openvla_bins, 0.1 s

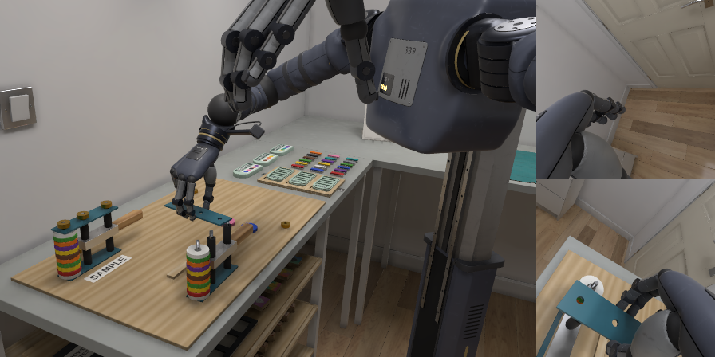R -149 65 958, -5 94 33, -55 25 -79, 36, tips 16 21 124, 24 71 125, 6 72 125, -10 43 56, -22 42 51. L 30 -73 378, -4 94 35, 96 -7 29, 96, tips 15 12 123, 21 -106 124, 4 -106 125, -13 -107 122, -28 -104 102. Camera 1423, 4 -94 -35

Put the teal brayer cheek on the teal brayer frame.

131 128 126 127 148 136 56 128 128 128 128 128 128 128 128 128 128 128 128 128 128 128 128 128 128 128 128 128 255 128 128 128 128 128 128 128 128 128 128 128 128 128 128 128
